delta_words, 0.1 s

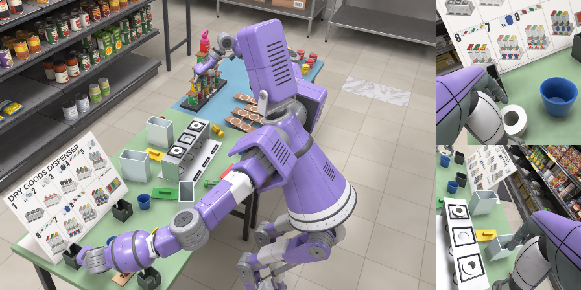R -40 937 1562, 0 100 0, -92 0 -39, 35, tips 15 12 124, 15 81 125, 6 44 74, -10 40 66. L -379 1210 831, 15 95 28, 87 0 -48, 40, tips 14 -9 124, 14 -85 125, 6 -44 74, -10 -40 66. Base. Camera 1248, 2 63 78, 100 -3 0

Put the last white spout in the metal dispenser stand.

R right 0 close 1t500499500i500500500m500500500r500500500 L close 3t501496500i501503500m500500500r500500500 B500500500
